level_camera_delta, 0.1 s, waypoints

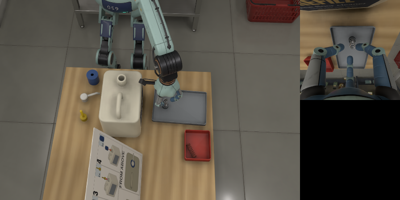R 56 1221 618, 0 100 -1, 58 1 82, 34, tips 0 -25 146, 22 12 146, -22 12 146. Camera 1310, 0 89 45, 100 1 0

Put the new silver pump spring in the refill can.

R500503501502501501501t500500500i500500500m500500500
